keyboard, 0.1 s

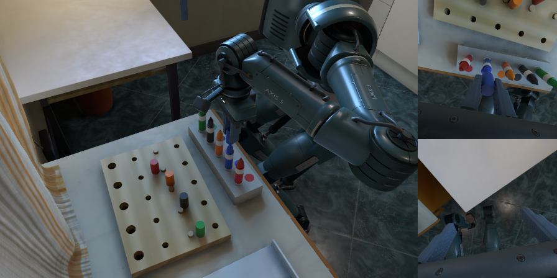R -74 505 1033, 0 100 0, -7 0 100, 110. L 56 558 531, 1 100 0, -43 0 90, 20. Base. Camera 727, 1 74 68, 100 -1 0

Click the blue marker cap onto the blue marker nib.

L> f7 s1 x10
